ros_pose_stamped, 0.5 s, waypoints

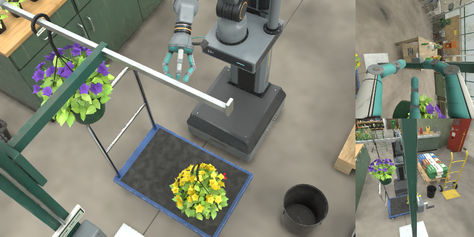R 653 122 1343, 81 35 -46, 58 -55 60, 43, tips 0 -31 146, 25 15 146, -25 15 146. Camera 1294 699 2433, -39 -37 -84, -55 83 -12
pose: {position: {x: 0.6529, y: 0.1222, z: 1.3432}, orientation: {x: 0.717, y: 0.468, z: 0.510, w: 0.090}}
gripper: {position: 0.0434}
thumb: {thumb_x: 0.0000, thumb_y: -0.0306, thumb_z: 0.1463}
index: {index_x: 0.0251, index_y: 0.0148, index_z: 0.1461}
middle: {middle_x: -0.0254, middle_y: 0.0149, middle_z: 0.1461}

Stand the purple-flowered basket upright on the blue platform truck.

pose: {position: {x: 0.7043, y: 0.0758, z: 1.3663}, orientation: {x: 0.753, y: 0.207, z: 0.602, w: 0.168}}
gripper: {position: 0.0469}
thumb: {thumb_x: 0.0000, thumb_y: -0.0314, thumb_z: 0.1465}
index: {index_x: 0.0269, index_y: 0.0159, index_z: 0.1465}
middle: {middle_x: -0.0274, middle_y: 0.0160, middle_z: 0.1465}
